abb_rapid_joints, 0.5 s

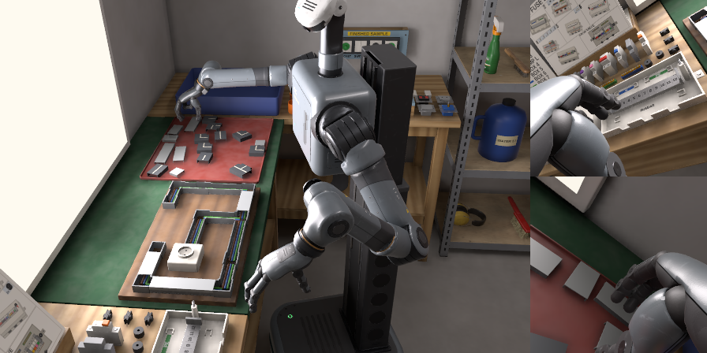R joints -20 64 18 90 62 -50 7, 437 -674 884, 1 0 -100, 94 -33 1, 49, tips 17 14 123, 27 79 124, 6 79 125, -13 40 67. L joints -25 29 55 140 65 -99 -9, 297 504 1024, 0 0 -100, -100 0 0, 96, tips 17 13 122, 29 -106 123, 6 -107 125, -18 -107 121. Torso joints 674. Base. Camera 438 1307 1839, -13 -83 -54, -98 17 -4
T_ROB_R: MoveAbsJ [-20.0,63.7,18.4,89.5,62.4,-50.3,6.6], vmax, fine, tool0;
T_ROB_R: g_MoveTo 49.0;
T_ROB_R: Set_thumb [16.7,13.8,123.5];
T_ROB_R: Set_index [26.5,79.4,124.3];
T_ROB_R: Set_middle [5.6,79.2,124.6];
T_ROB_R: Set_ring [-13.1,40.3,66.8];
T_ROB_L: MoveAbsJ [-24.7,29.0,55.4,140.1,64.8,-98.6,-9.5], vmax, fine, tool0;
T_ROB_L: g_MoveTo 96.0;
T_ROB_L: Set_thumb [16.9,12.7,122.0];
T_ROB_L: Set_index [29.1,-106.0,123.5];
T_ROB_L: Set_middle [5.6,-106.9,124.6];
T_ROB_L: Set_ring [-18.0,-107.0,121.0];
Set_torso [673.8];
Set_base [0.0,0.0,0.0];

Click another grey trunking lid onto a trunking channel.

T_ROB_R: MoveAbsJ [-8.9,64.1,14.6,67.0,72.4,-47.4,-13.0], vmax, fine, tool0;
T_ROB_R: g_MoveTo 48.9;
T_ROB_R: Set_thumb [16.8,13.3,123.5];
T_ROB_R: Set_index [26.4,79.6,124.3];
T_ROB_R: Set_middle [5.6,78.9,124.8];
T_ROB_R: Set_ring [-13.1,40.3,66.9];
